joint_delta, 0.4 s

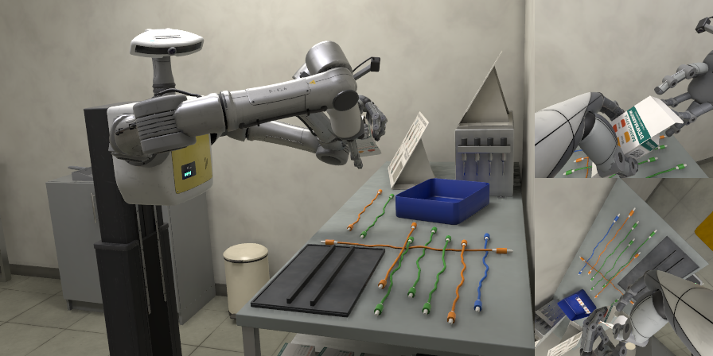R joints 84 67 -69 81 -43 72 -68, 642 -127 402, -6 99 -14, 10 -13 -99, 63, tips 15 28 134, 25 64 135, 5 150 123, -11 64 131. L joints 66 27 -39 124 34 -101 91, 619 -39 353, 20 -47 -86, -98 -9 -18, 63, tips 12 -10 134, 27 -89 135, 8 -89 135, -11 -46 60. Torso joints 733. Base. Camera 944 -1412 563, -38 90 -21, 92 37 -7

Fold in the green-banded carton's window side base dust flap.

R538403479342527640432499t500500500i500500501m500500500r500500500 L500500501501501500500485t493482498i499508499m500509498r500500500 B500500500
